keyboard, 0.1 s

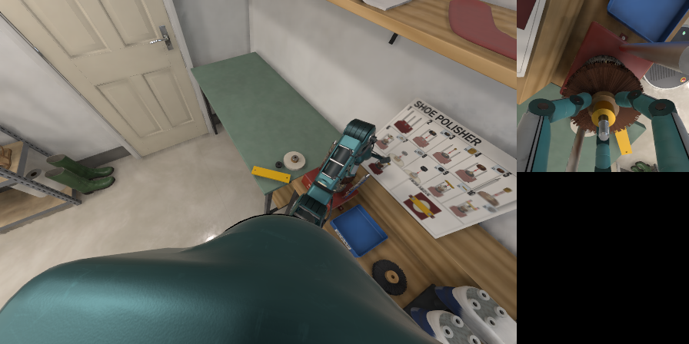R 343 587 373, 0 100 0, -88 0 -47, 36, tips 0 -26 152, 23 14 152, -23 13 152. Camera 800, 0 86 51, 100 0 0

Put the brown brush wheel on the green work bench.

> r23 x14
